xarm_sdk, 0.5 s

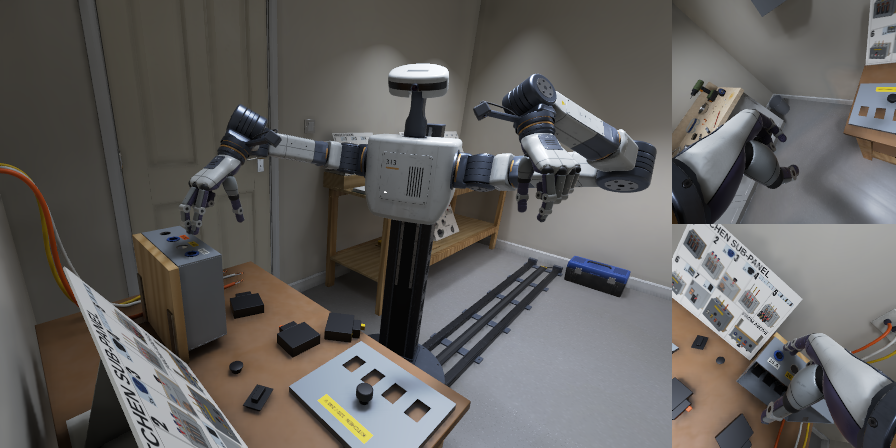R 694 -247 267, 4 6 -100, 98 -20 3, 96, tips 15 -9 124, 23 105 125, 6 105 125, -10 40 66, -21 39 60. L 498 330 340, 0 0 -100, -87 -50 0, 26, tips 15 -19 125, 15 -75 125, 6 -43 74, -10 -40 66, -22 -39 59. Base. Camera 1197 251 497, -86 -39 -32, -43 90 4
right.set_servo_cartesian([693.9, -247.0, 266.7, 178.5, -3.9, 78.7])
right.set_gripper_position(850)
right.move_thumb(15.3, -9.4, 123.9)
right.move_index(23.5, 104.7, 124.7)
right.move_middle(6.2, 104.5, 124.7)
right.move_ring(-9.7, 40.4, 65.7)
right.move_little(-21.5, 39.0, 59.7)
left.set_servo_cartesian([498.2, 330.3, 340.1, -179.9, -0.1, -60.0])
left.set_gripper_position(226)
left.move_thumb(14.8, -18.6, 124.6)
left.move_index(15.2, -74.8, 125.2)
left.move_middle(6.1, -43.5, 74.1)
left.move_ring(-10.3, -39.6, 65.8)
left.move_little(-21.9, -39.3, 59.1)
base.move(0.0, 0.0, 0.0)

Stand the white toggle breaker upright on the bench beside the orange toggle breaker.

right.set_servo_cartesian([592.9, -241.6, 217.9, 178.3, -13.5, 66.4])
right.move_thumb(16.0, -10.4, 124.0)
right.move_index(23.3, 102.9, 125.5)
right.move_middle(6.3, 103.5, 125.1)
right.move_ring(-9.8, 40.4, 65.8)
right.move_little(-21.3, 39.0, 59.7)
left.set_servo_cartesian([499.6, 329.8, 339.1, -179.9, 0.0, -59.9])
left.set_gripper_position(228)
left.move_thumb(15.0, -18.4, 124.6)
left.move_index(15.2, -74.6, 125.2)
left.move_middle(5.8, -43.8, 73.7)
left.move_ring(-10.3, -39.7, 65.9)
left.move_little(-21.6, -39.2, 59.1)
base.move(0.2, -0.1, 0.0)
